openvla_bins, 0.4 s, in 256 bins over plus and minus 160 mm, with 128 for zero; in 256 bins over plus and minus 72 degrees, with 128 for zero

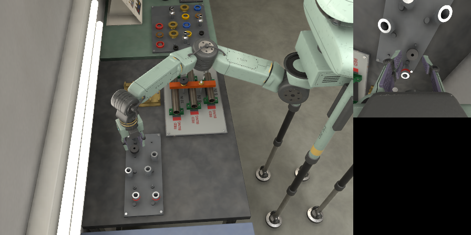R -164 98 1308, 1 59 80, -90 36 -26, 50. Base. Camera 1165, -1 -60 -80

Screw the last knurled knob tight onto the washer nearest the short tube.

127 142 147 127 127 128 20 128 128 128
